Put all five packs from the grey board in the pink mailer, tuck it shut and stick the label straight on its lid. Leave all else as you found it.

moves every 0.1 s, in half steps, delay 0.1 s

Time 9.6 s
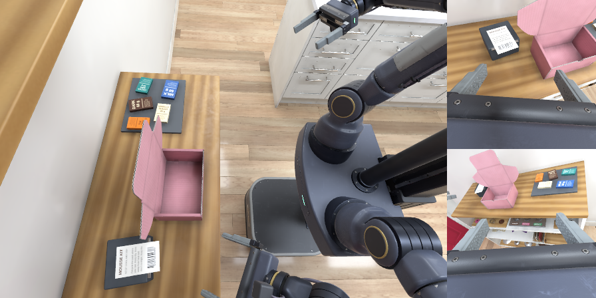C563 R569602397418543462472528592110e633543351 L503633247424558531538500593110e608581183

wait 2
R497504503501500498500
R490510504503498497500
R481518505506496496500
R472526506509494493500
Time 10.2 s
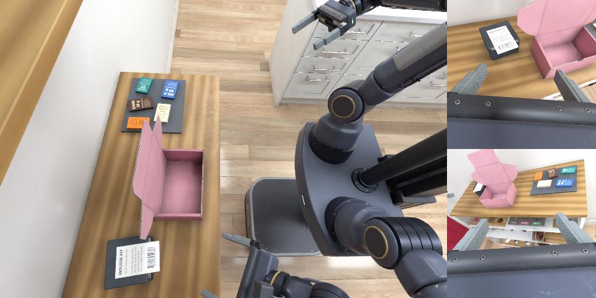C563 R567604398420546462471526592110e633542353 L503633247424558531538500593110e608581183

R463534507512492492500e481494525
R457540506516490491500e476492529
R448548505519488490500e475494535
R444554501522486489500e473496541
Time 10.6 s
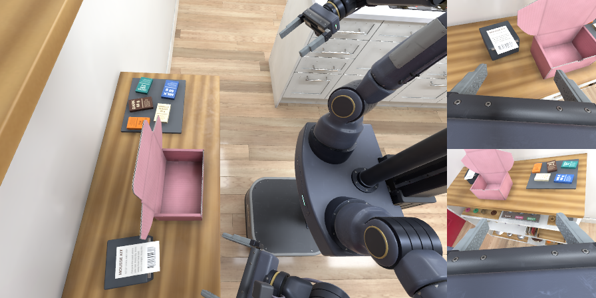C563 R558612399426555462466518592110e628541359 L503633247424558531538500593110e608581183

R436560498523482490500e469496546
R432564492527480491500e467498551
R427568484528476494500e463502554
R422568473529474497500e460504557
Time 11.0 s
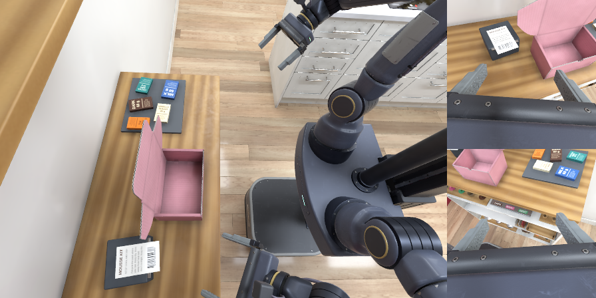C563 R544625397435566462453504588110e621541370 L503633247424558531538500593110e608581183

R419568466530472499500e456508562
R416564456533470504500e455512564
R417560443531468508500
R416552430532466513500
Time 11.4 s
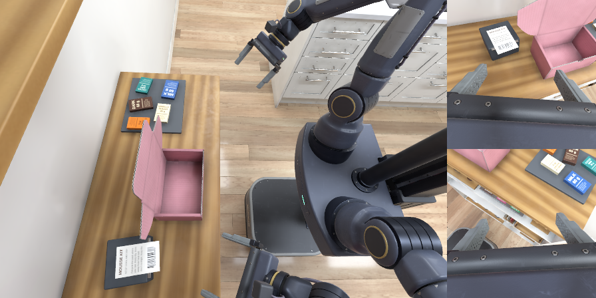C563 R526639388442573464435485574110e612543384 L503633247424558531538500593110e608581183

R419542418529466518500e449526564 L502498501
R423528411525468523500e449532564
R426516406522474526500e447538567
R429500407514486525500e447540563
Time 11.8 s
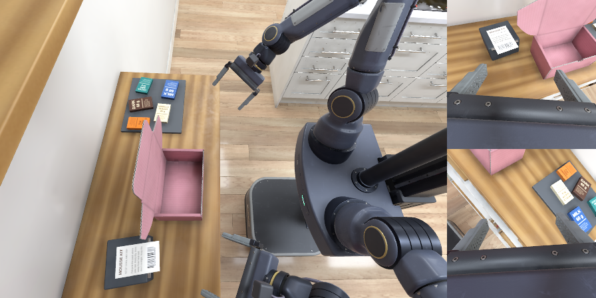C563 R509646370439571465424462553110e600549397 L503633247424558531538500593110e609581184

R436490418503504520500
R444484435490522515500
R453482451481534510500e456558562
R463480468475540507500
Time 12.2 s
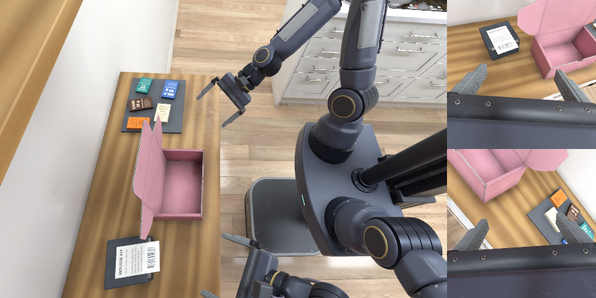C563 R497644356428563470435457563110e590560409 L503633247424558531538500593110e608581183

R473476476473542504500e462558547
R483476484471542502500e466558542
R488476491472542500500e467558539
R496476499474538500500e471558536
